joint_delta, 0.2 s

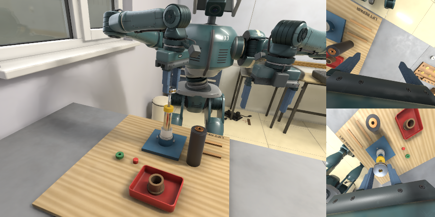R joints 107 37 -92 93 -76 97 2, 477 -159 247, -1 0 -100, 82 -57 -1, 38. L joints 103 29 -91 84 -79 97 -125, 510 132 230, 0 0 -100, 0 100 0, 110. Torso joints 342. Base. Camera 1045 -143 456, -89 -6 -45, -10 99 7

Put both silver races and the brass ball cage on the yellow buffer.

R493504497506494493501490 B500500500
